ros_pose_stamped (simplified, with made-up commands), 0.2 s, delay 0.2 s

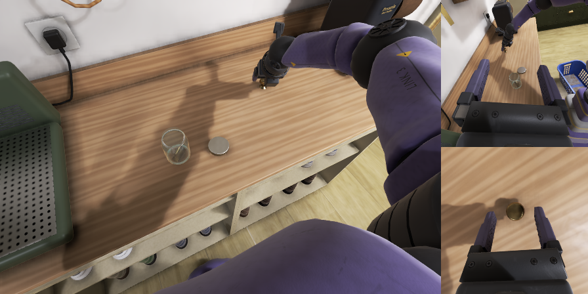R 499 -389 44, 51 -26 -82, -46 -89 0, 54. L 318 139 334, 9 -99 -7, -94 -6 -34, 68. Camera 102 -33 460, 48 -25 -84, -46 -89 0
right_pose: {position: {x: 0.4987, y: -0.3888, z: 0.0435}, orientation: {x: 0.927, y: -0.223, z: 0.292, w: 0.071}}
right_gripper: {position: 0.0537}
left_pose: {position: {x: 0.3178, y: 0.1392, z: 0.3342}, orientation: {x: 0.447, y: -0.579, z: 0.575, w: 0.366}}
left_gripper: {position: 0.0680}

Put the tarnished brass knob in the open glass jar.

right_pose: {position: {x: 0.5030, y: -0.3912, z: 0.0268}, orientation: {x: 0.927, y: -0.223, z: 0.292, w: 0.071}}
left_pose: {position: {x: 0.3175, y: 0.1393, z: 0.3343}, orientation: {x: 0.446, y: -0.580, z: 0.575, w: 0.366}}
